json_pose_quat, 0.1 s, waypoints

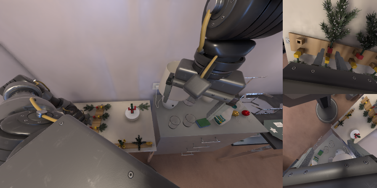R 317 -1 649, 0 0 -100, 0 100 0, 110. L 205 598 69, 3 -6 -100, 85 52 0, 35. Base. Camera 119 38 869, 59 32 -74, 48 -88 0
{"right": {"position": [0.317, -0.001, 0.649], "rotation": [0.000, 0.000, -1.000, 0.000], "gripper": 0.110}, "left": {"position": [0.205, 0.598, 0.069], "rotation": [0.029, 0.489, 0.872, -0.018], "gripper": 0.035}, "base": [0.000, 0.000, 0.000]}

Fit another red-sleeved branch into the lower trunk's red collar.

{"right": {"position": [0.317, -0.002, 0.649]}, "left": {"position": [0.203, 0.600, 0.050], "rotation": [0.034, 0.489, 0.872, -0.017]}}
